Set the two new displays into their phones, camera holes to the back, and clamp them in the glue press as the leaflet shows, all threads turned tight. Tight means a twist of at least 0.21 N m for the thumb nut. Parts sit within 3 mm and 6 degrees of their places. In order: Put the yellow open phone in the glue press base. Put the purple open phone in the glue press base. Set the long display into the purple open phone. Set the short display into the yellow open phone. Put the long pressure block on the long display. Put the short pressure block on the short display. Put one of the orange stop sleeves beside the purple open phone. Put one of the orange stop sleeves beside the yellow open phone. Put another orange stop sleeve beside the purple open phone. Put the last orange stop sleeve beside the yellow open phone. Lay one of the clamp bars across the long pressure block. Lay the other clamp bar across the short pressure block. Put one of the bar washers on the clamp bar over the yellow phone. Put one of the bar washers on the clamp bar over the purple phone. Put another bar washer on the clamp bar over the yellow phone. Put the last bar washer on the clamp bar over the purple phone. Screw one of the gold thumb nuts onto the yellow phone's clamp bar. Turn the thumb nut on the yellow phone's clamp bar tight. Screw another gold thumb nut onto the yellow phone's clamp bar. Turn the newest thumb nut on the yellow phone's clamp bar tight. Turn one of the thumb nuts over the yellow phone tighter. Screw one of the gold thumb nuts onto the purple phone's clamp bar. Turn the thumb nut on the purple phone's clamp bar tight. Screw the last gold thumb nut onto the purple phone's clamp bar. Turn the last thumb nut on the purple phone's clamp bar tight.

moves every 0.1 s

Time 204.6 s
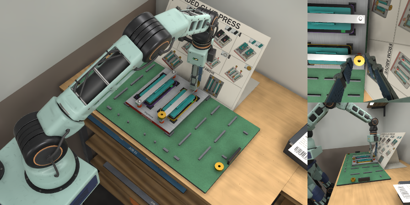C552 R545767482499600499529502596037e503658417

R500500500501441500500
R500500500501441500500
R500500500500445500500
R501500500500467500500
R500500500500488500500
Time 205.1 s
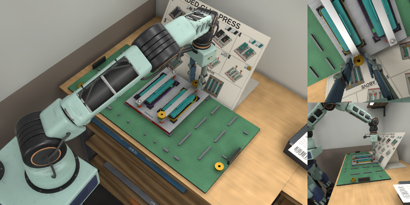C552 R545767482499600499438501579037e508661412

hold
hold
R500500500500501500483
R500500500500505500500
R500500500500526500500
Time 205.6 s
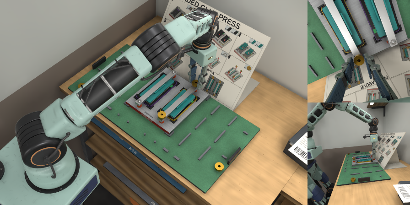C552 R545767482499600499439501580028e508661412

R500501500500548500500
R500501500500558500500
R500501500500559500500
R499501500499559500490
R499501500499558500500
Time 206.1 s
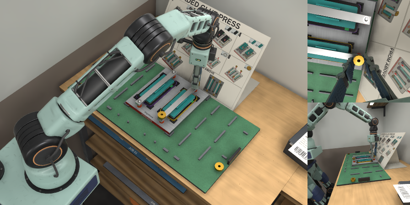C552 R546767482499600499537501593028e503657417

R499501500499558500500
R499501500499559500500
R499501500499559500500e491497510
R499501500499558500500
R499501500499560500500
